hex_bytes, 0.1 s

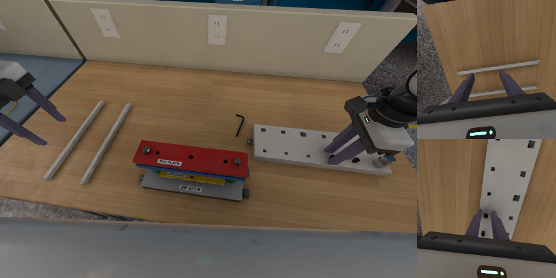R 355 406 217, 0 100 0, 14 0 99, 28. L -449 361 276, 0 100 0, 14 0 99, 73. Camera 449, 0 83 56, 100 0 0

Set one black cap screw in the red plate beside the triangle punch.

800800800800800800FFF8008008008008008006E3
